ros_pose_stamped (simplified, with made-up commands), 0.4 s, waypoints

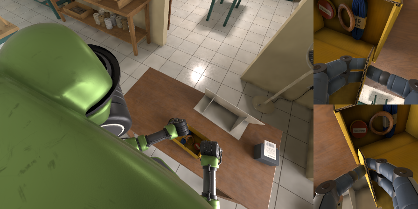R 429 -65 948, 42 25 -87, 2 96 28, 0, tips 0 -7 144, 12 6 145, -12 8 147. L 419 141 933, 46 -18 -87, -17 94 -28, 0, tips 0 7 127, 12 -5 129, -12 -8 130. Base. Camera 78 46 1810, 35 34 -88, 70 -72 0
right_pose: {position: {x: 0.4288, y: -0.0650, z: 0.9482}, orientation: {x: 0.038, y: 0.967, z: 0.138, w: 0.212}}
right_gripper: {position: 0.0000}
right_thumb: {thumb_x: 0.0000, thumb_y: -0.0066, thumb_z: 0.1437}
right_index: {index_x: 0.0115, index_y: 0.0058, index_z: 0.1453}
right_middle: {middle_x: -0.0115, middle_y: 0.0080, middle_z: 0.1467}
left_pose: {position: {x: 0.4191, y: 0.1406, z: 0.9331}, orientation: {x: -0.117, y: 0.960, z: -0.120, w: 0.223}}
left_gripper: {position: 0.0000}
left_thumb: {thumb_x: 0.0000, thumb_y: 0.0074, thumb_z: 0.1270}
left_index: {index_x: 0.0115, index_y: -0.0053, index_z: 0.1286}
left_middle: {middle_x: -0.0115, middle_y: -0.0077, middle_z: 0.1300}
base: {forward: 0.0000, left: 0.0000, turn_left: 0.000}

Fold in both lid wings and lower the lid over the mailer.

right_pose: {position: {x: 0.4042, y: -0.0651, z: 0.9164}, orientation: {x: 0.034, y: 0.916, z: 0.163, w: 0.364}}
right_thumb: {thumb_x: 0.0000, thumb_y: 0.0179, thumb_z: 0.1290}
right_index: {index_x: 0.0115, index_y: -0.0131, index_z: 0.1351}
right_middle: {middle_x: -0.0115, middle_y: -0.0166, middle_z: 0.1337}
left_pose: {position: {x: 0.3987, y: 0.1375, z: 0.9053}, orientation: {x: -0.108, y: 0.911, z: -0.131, w: 0.376}}
left_thumb: {thumb_x: 0.0000, thumb_y: -0.0066, thumb_z: 0.1179}
left_index: {index_x: 0.0115, index_y: 0.0042, index_z: 0.1228}
left_middle: {middle_x: -0.0115, middle_y: 0.0057, middle_z: 0.1214}
base: {forward: 0.0001, left: 0.0000, turn_left: 0.000}
